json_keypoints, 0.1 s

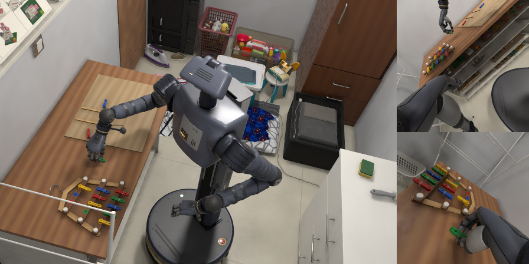R 369 -343 73, 0 0 -100, 91 41 0, 10, tips 15 34 124, 21 59 125, 4 59 125, -11 48 116, -21 39 60. L 199 137 35, 0 0 -100, -50 86 0, 96, tips 15 12 123, 21 -106 124, 4 -106 125, -13 -107 122, -28 -104 102. Base. Camera 870 747 1622, -49 -46 -74, -77 63 11
{"right": {"points": [369.7, -343.8, 193.1, 355.6, -349.3, 73.1, 383.0, -337.1, 73.1], "thumb": [15.3, 33.9, 124.3], "index": [21.2, 58.7, 125.1], "middle": [3.5, 58.9, 124.5], "ring": [-11.4, 48.0, 116.3], "little": [-21.2, 39.1, 59.7]}, "left": {"points": [199.1, 137.3, 155.1, 169.7, 187.4, 35.1, 228.0, 87.1, 35.0], "thumb": [15.1, 12.0, 123.1], "index": [21.1, -105.7, 124.2], "middle": [4.0, -106.2, 125.3], "ring": [-12.5, -106.9, 121.5], "little": [-28.1, -104.4, 102.2]}, "base": [0.0, 0.0, 0.000]}

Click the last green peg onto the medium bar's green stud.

{"right": {"points": [403.1, -303.5, 193.3, 394.4, -306.9, 73.2, 412.5, -298.2, 73.3], "thumb": [15.9, 43.0, 121.8], "index": [20.7, 54.8, 123.9], "middle": [3.8, 56.4, 123.8], "ring": [-11.4, 48.3, 116.4], "little": [-21.1, 39.0, 60.0]}, "left": {"points": [199.2, 137.4, 155.0, 169.8, 187.4, 35.0, 228.1, 87.1, 35.0]}}
